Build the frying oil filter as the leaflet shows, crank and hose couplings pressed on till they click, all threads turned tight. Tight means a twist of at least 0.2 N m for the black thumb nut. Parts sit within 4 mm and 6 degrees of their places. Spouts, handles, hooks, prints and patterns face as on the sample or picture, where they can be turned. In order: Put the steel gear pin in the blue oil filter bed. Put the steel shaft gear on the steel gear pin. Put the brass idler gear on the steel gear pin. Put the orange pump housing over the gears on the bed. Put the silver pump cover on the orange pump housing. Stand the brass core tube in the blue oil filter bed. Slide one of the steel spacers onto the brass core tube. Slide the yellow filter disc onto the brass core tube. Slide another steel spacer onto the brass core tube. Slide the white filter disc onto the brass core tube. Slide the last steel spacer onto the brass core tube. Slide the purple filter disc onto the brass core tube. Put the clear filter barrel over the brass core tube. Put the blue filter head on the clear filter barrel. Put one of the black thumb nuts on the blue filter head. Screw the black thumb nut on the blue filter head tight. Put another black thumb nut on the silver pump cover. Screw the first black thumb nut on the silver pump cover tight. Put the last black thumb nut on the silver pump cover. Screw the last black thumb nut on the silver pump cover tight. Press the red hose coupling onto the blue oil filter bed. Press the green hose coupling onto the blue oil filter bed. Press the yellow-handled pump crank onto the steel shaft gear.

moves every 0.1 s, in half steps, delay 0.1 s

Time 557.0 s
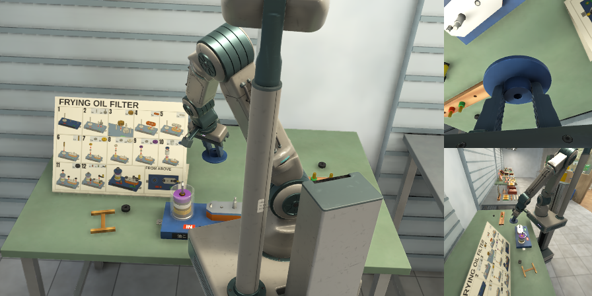C533 R500713568521591535414500552030e504598491

B483499523
R501502506
hold
R500500504
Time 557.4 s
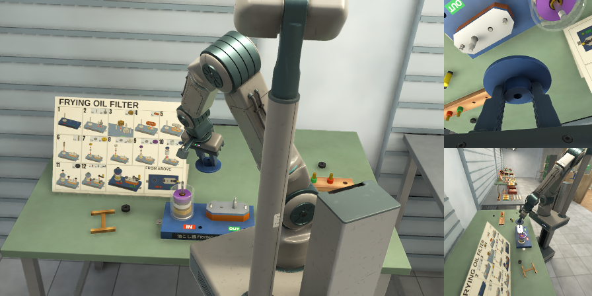C533 R497713559519591536411500546030e506598478

hold
hold
hold
R475504493500502500500
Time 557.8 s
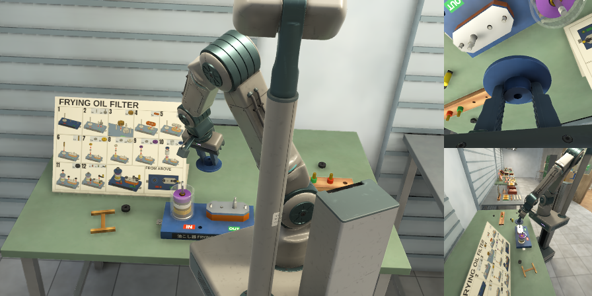C533 R497713560519591536411500546030e506598479

R448510484500504500500
R421518475500508500500
R412524472500508502500
R435532479500506502500
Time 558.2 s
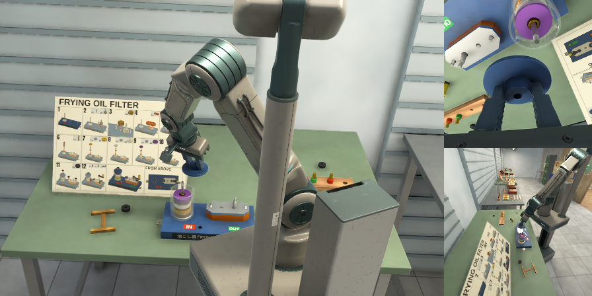C533 R482717555521591535414500551030e496604475

R467536490500506502500
R488524497
hold
hold
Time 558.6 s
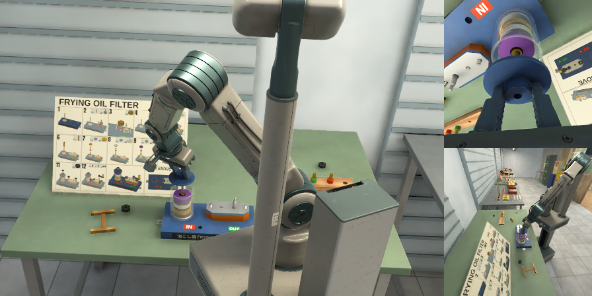C533 R477722554521592534415500553030e490608475

hold
hold
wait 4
R502500502
R502504502
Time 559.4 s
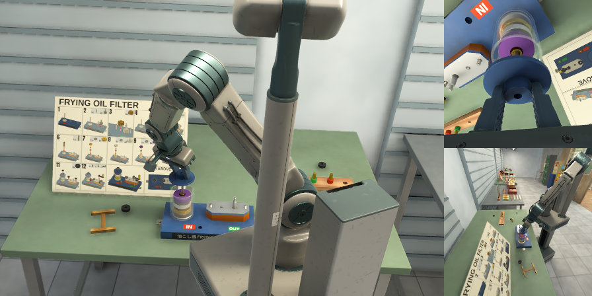C533 R477722554521592534415500553030e490608475

R500516502
R500524500
R500516500
hold
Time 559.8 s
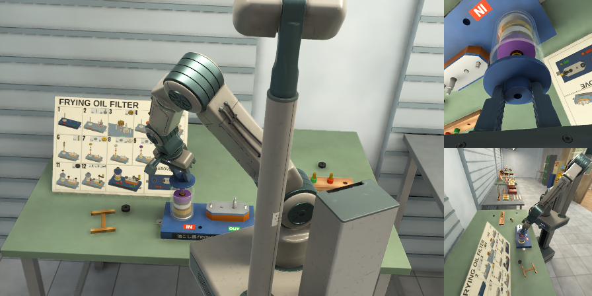C533 R477726554521592534415500553030e488610476

hold
hold
R500520500
R500538500
R500540500
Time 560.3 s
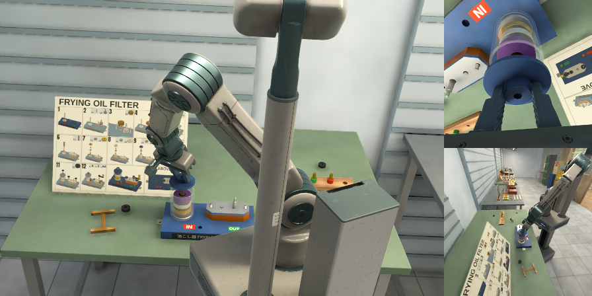C533 R477729554521592534415499553030e485612478

R500530500
R500516500
hold
hold
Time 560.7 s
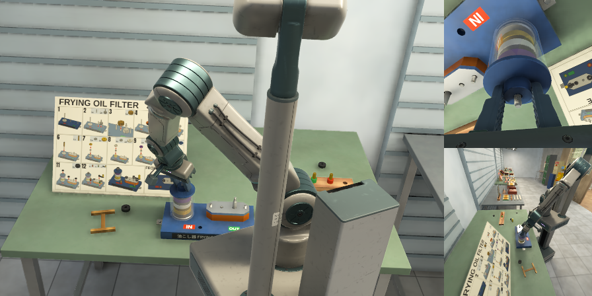C533 R477734554521592534415499553030e483614480

R500502500500500500510
R500502500500500500509
hold
R502500500
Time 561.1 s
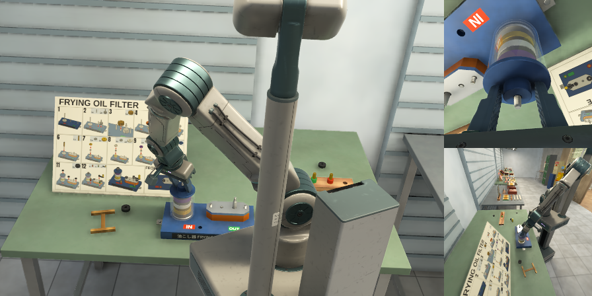C533 R477734554521592534415499553038e483614480

hold
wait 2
R502470502
R509442505498498500500
R537440522496494502500
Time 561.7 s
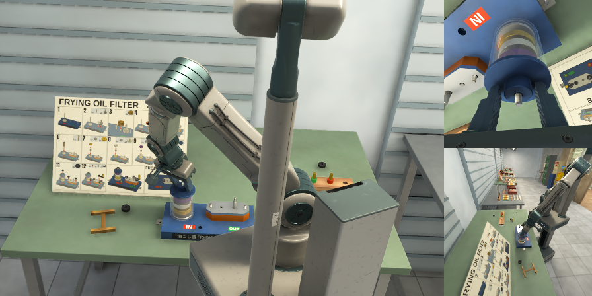C533 R478730555521592534415500553039e487610478

R572454546494490503510
R592480562491488505500
R600502565491488505500
R598516561492490503500
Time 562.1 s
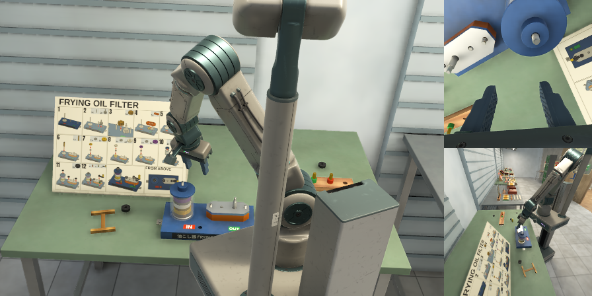C533 R494722565515594530411499546049e501601493

R591522558492490503500
R587526556492490503500
R587526554492490503500e540508582
R587526554492490503500e535514578
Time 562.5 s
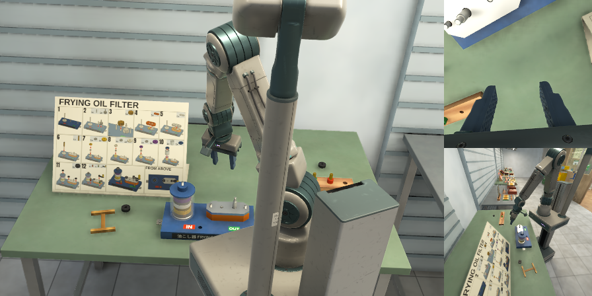C533 R513727578511596526408500539049e511601512

R589528556492490503500e548516583
R594530559492488503500
R598530563492488503500
R602530563492488503500
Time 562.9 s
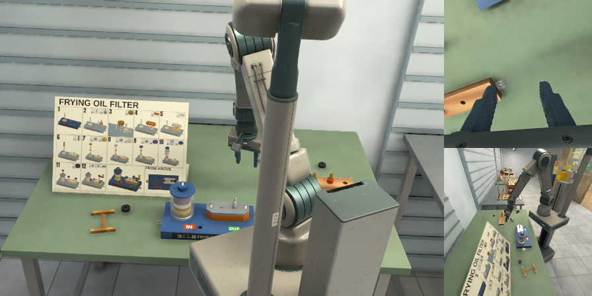C533 R533733590506598521405500531049e525605530

R602532563490488503500
R604532564490488501500
R604532564490488501500
R602532565492488503500
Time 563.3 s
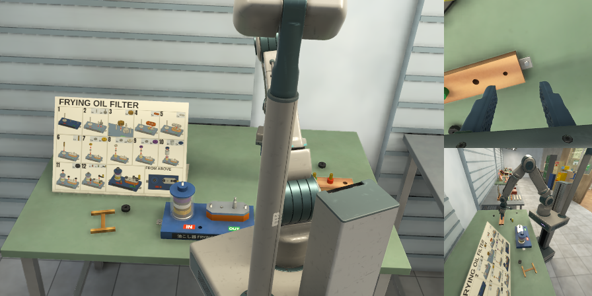C533 R556740605503599515402500522049e541614546

R602532565492490503500
R602532565492490501500
R600532565492488501500
R600530563492488501500
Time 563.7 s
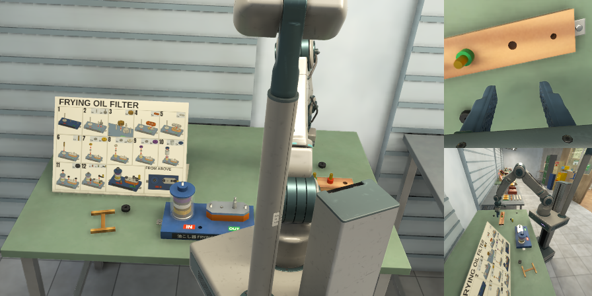C533 R575746617501600509401500515049e553624556

R600530563492488499500
R592528560492488499500
R572522546494492501500
R550514532496494500500
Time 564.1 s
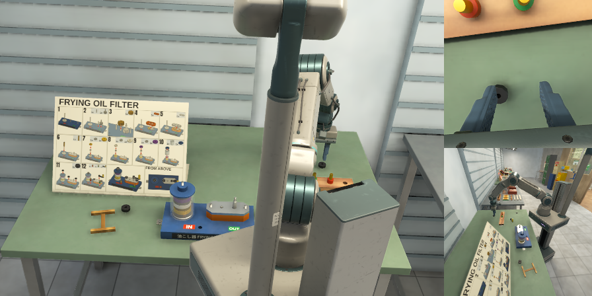C533 R597753631500600502400500505049e566643565

R524506517
hold
hold
hold
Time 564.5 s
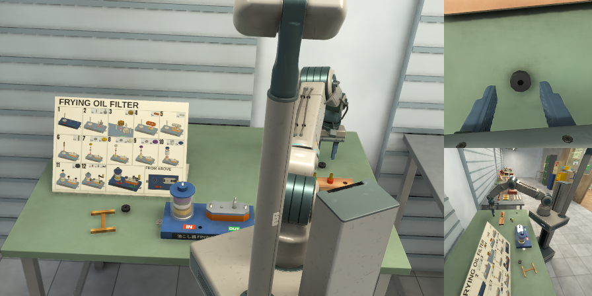C533 R604755635500600500400500503049e571651568

R498510502502520500500
R496524504502540500500
R495538505500536500500
R496544502500522500500
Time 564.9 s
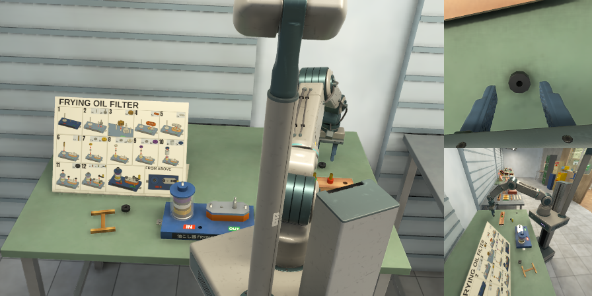C533 R603757635500600500402500517049e570652569

R500530500500510500500
R500510500500502498471
R500500500
R500500500500500500500
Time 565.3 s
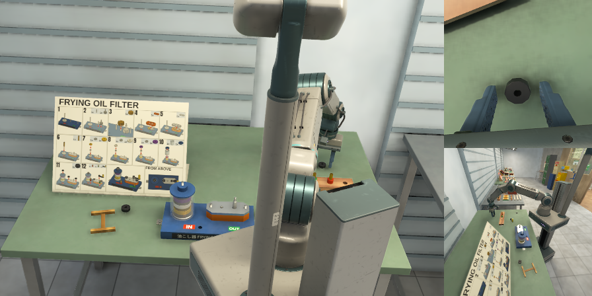C533 R603764636500600500404500527033e569657570

hold
hold
R498500500500500500492
hold
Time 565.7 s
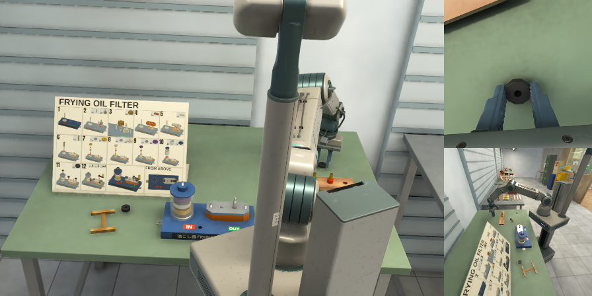C533 R603764636500600500404500528027e570657570

hold
hold
R493470495500486500500
R482440488500468500500e484444484
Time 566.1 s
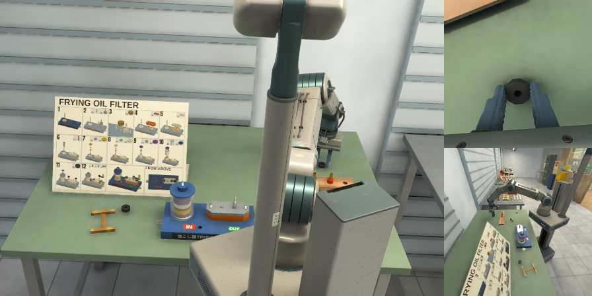C533 R602762635500600500403500524027e569655570

R456424471500448500500
R430426454500434500500
R413434442498428500500
R404446435498426500500
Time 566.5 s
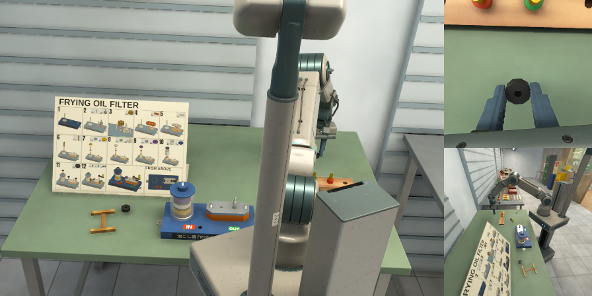C533 R589746626501600501403501478027e562634561

R400456433498424500500
R396462434498424502500
R396466434498426502500
R395468432498426500500
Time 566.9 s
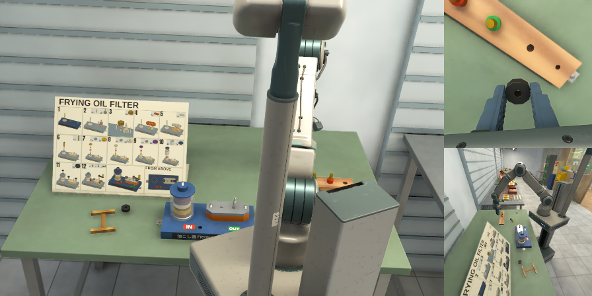C533 R569738614500600501425501433027e557621552

R395468432498426500500
R397468432500426502500
R398468434500426502500
R398468434498424500500
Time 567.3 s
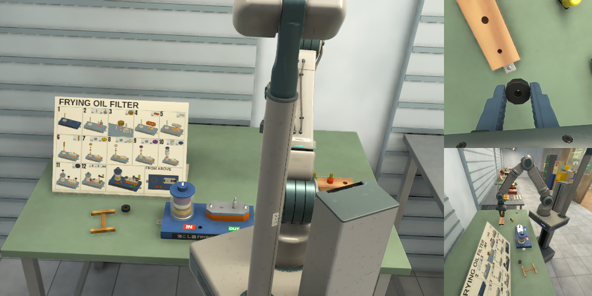C533 R543730597500600501480501402027e549607537

R395468432498424500500
R395468432500426500500
R398468434500426502500
R398468434498426502500
